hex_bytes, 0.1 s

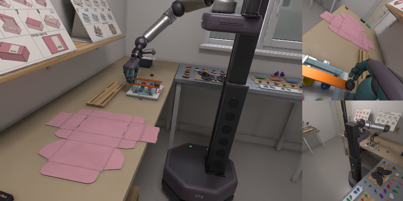R -81 430 1209, 0 100 0, -43 0 -90, 34, tips 15 22 124, 24 72 125, 6 71 125, -10 40 66, -21 39 59. Base. Camera 1294, 3 42 91, 100 -7 0

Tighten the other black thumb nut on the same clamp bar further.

8008008008077FC603A57800800800800800800800800800800800800800800800800800800
